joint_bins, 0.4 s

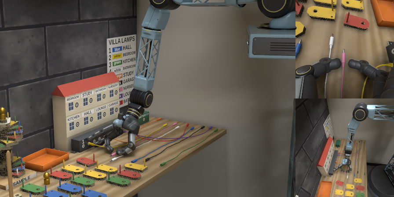R joints 26 84 6 89 -95 -35 92, 710 -66 12, 33 56 -76, 92 -39 11, 16, tips 0 -21 158, 30 125 157, 0 18 160, -30 124 158. Torso joints 826. Base. Camera 234 1792 709, 17 -96 -23, -98 -17 0

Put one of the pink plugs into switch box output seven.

128 129 128 127 128 128 128 27 128 128 128 128 128 128 128 128 128 128 125 129 128 128 128 128
